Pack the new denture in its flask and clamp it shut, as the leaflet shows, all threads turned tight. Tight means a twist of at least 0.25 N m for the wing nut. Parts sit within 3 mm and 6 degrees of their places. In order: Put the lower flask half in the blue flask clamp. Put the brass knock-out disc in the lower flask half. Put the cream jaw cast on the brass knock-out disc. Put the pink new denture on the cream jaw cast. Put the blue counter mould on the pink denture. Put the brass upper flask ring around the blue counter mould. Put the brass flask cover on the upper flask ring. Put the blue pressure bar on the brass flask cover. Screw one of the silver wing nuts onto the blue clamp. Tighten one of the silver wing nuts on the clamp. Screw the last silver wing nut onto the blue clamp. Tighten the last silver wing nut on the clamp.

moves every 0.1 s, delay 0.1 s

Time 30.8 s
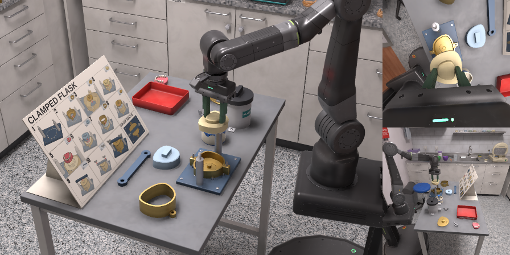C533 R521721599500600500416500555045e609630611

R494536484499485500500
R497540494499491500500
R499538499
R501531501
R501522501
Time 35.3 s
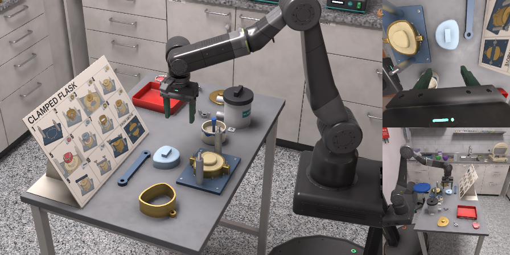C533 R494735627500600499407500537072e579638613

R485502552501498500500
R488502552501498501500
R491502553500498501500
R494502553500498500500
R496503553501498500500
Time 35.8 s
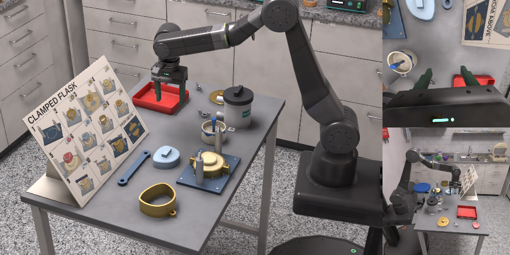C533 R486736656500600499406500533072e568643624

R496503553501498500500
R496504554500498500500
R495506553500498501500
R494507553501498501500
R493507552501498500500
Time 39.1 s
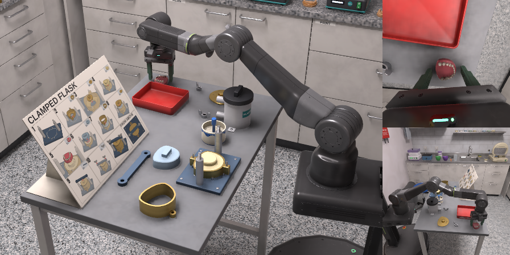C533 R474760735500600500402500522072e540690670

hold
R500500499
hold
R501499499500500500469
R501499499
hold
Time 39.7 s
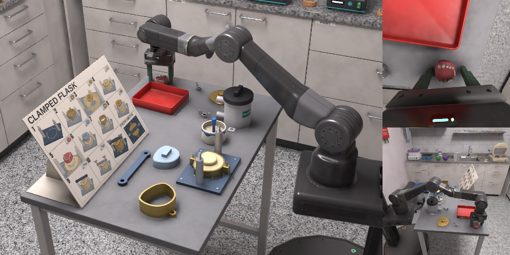C533 R474762735500600500402500522072e539691670

hold
hold
hold
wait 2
R501487499
R501476497500502500500
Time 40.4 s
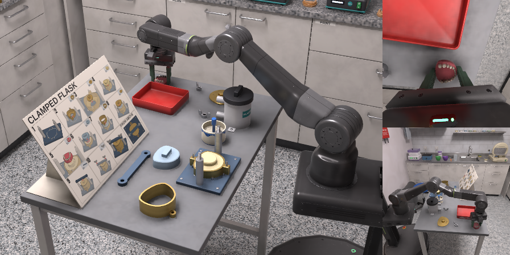C533 R474762735500600500402500522051e539691670

R503472489500508500500
R505475481500514500500
R507476475500518500500
R507477474500519500500
R507478474500519500500
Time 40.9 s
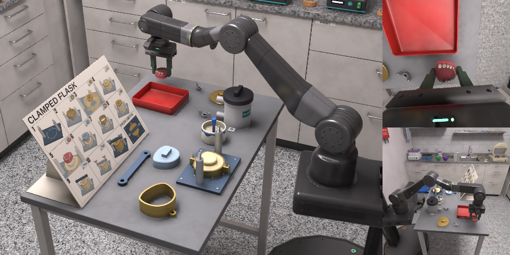C533 R476748726500600500410500543051e543680665

R507478474500519500500
R507478474500519500500
R507478474500519500500
R507479473500519500500
R507480472500519500500
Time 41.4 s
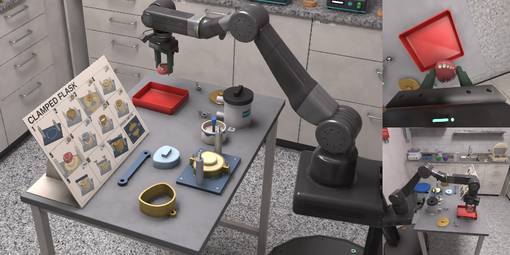C533 R479737713500600500431500572051e550666655

R506482471500519500500
R506483470500519500500
R506485470499519499500
R505487469499519500500
R504490468500519500500
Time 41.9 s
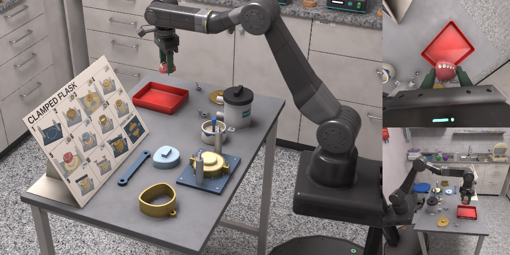C533 R482728697500600500461500592051e557655645

R504491467500518500500
R504494467500518500500
R503496466500519500500
R502498466499519500500
R502500466499519500500
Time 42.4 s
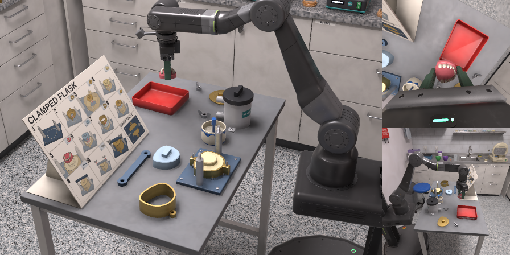C533 R484725679500600501496499600051e563648635

R502502467500519500500
R501503467500519500500
R500505467500519500500
R500506467500519500500
R501507467500519500500
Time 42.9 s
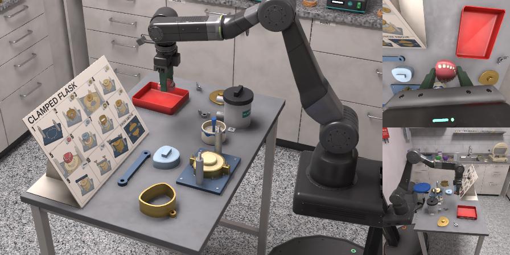C533 R484727661500600501532499595051e566645627

R502507468499519500500
R503507468499519500500
R504507468500519500500
R505507468500519501500
R507507468500519501500
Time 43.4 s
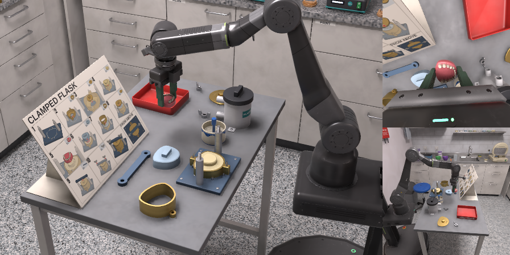C533 R485732644500600501564499577051e569643620

R509507469500519500500
R510507469499519500500
R511506469499519500500
R514506470500518500500
R516506471500518500500
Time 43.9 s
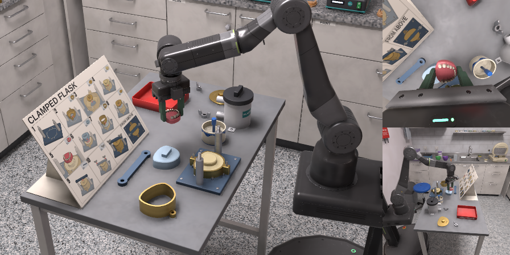C533 R490736627500600500587500550051e573640614

R517506472499519500500
R519505474499519500500
R521504475500519500500
R523504475500519500500
R524504476500519500500
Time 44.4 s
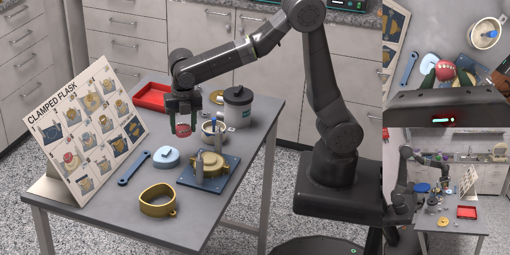C533 R500739612500600500599500516051e581637609

R524504477500519500500
R524504477499519500500
R524505477499519500500
R523505478500518500500
R521504481500516500500
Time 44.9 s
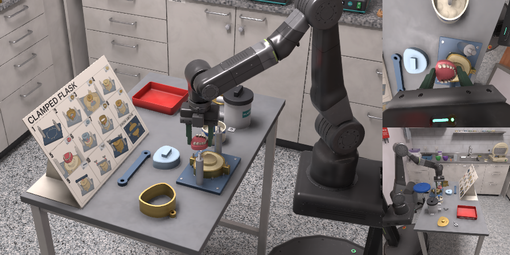C533 R512742599500600500598500480051e590634606

R517505484499514500500
R511509490499510500500
R506512495500505500500
R503508499500502500500
R501502500
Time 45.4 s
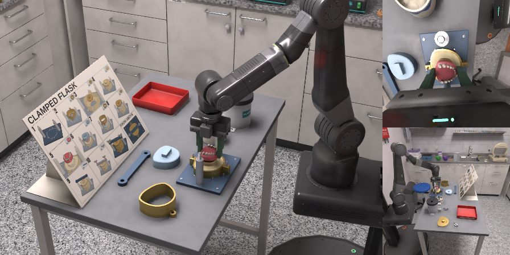C533 R519747593500600500593500462051e593634605

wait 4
R500500502
hold
hold
hold
R501503501
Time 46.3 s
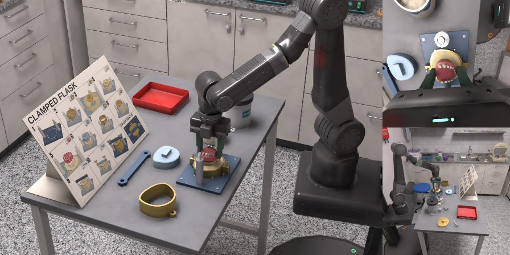C533 R519747593500600500592500462051e593634605

R501507501
R500509500
R500509500500501500500
R501507500
R501505501500500500500
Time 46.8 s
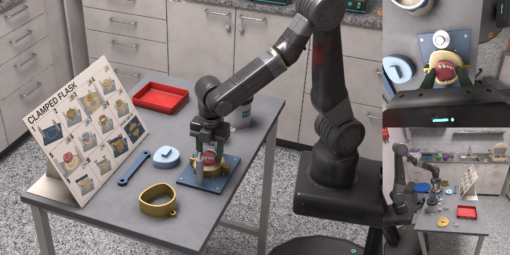C533 R518751593500600500592500461051e590634604

hold
hold
R501500500
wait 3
R500500501500500500513
hold
hold
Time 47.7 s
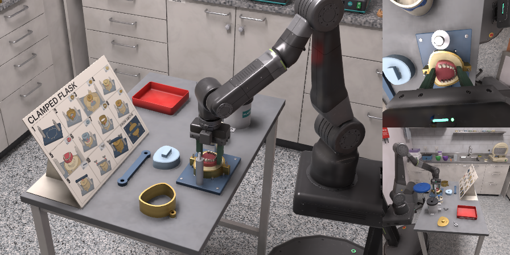C533 R518752593500600500592500461051e590635603

hold
hold
hold
R501492500
R501480500
R492473503
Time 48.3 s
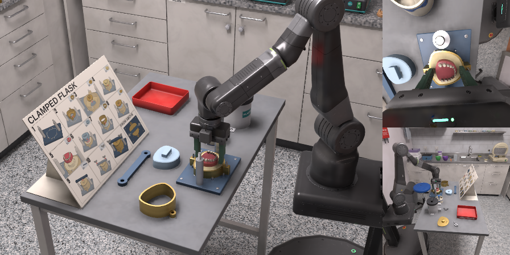C533 R518750593500600500592500461064e590634604

R476474509
R463482514500500500473
R456491517
R454500519
R456508519
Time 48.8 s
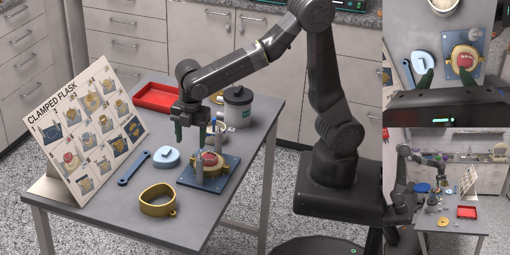C533 R502740599500600500592500461063e585636605

R462512517500501500500
R470514514
R481514510
R492514505
R499510501
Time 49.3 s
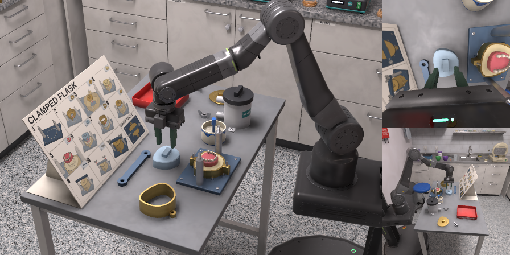C533 R485747607501600500592499461037e567644605

R501505500
hold
hold
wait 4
R502499500
hold
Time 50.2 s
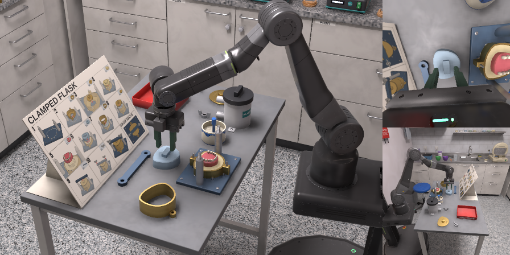C533 R485750606500600500592500461037e565645605

hold
hold
R502503501
R502506501
R502508500
R501509500
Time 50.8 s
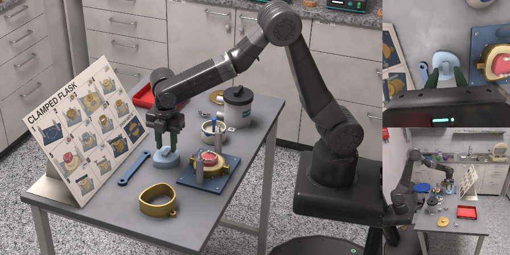C533 R485751607501600500592499461037e565645605

R501508500
R502506501
R502503501
hold
hold
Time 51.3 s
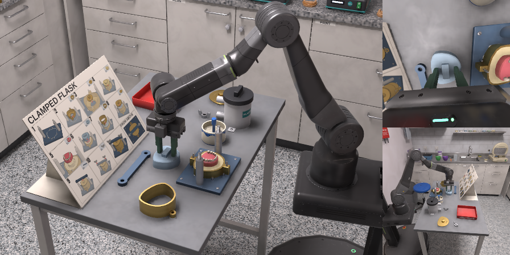C533 R485755607500600500592500461037e563646605

R501499500500500500463
hold
hold
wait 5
R501489500
R502477500
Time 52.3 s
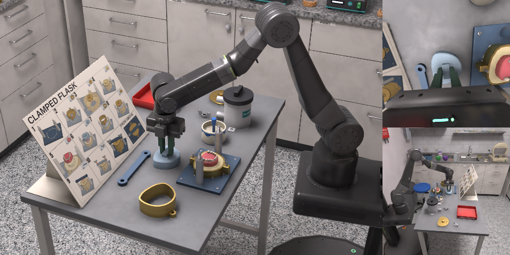C533 R485755607501600500592499461017e563646605

R511465496
R522459491
R533460487
R539467485
R544479483500500500500
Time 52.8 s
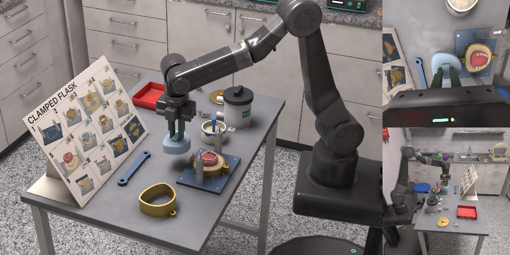C533 R496736602500600500592500461017e577639605

R546490482
R543498484
R536504487
R523510491
R511513496
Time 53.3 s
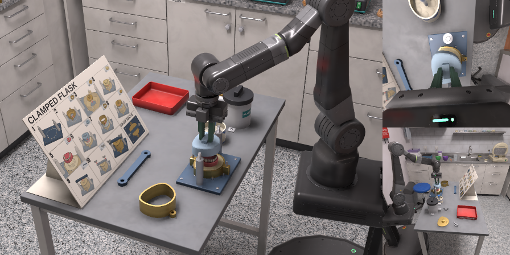C533 R517734594500600500592500461017e597632607

R503509499
hold
hold
hold
R500504501
R500509501
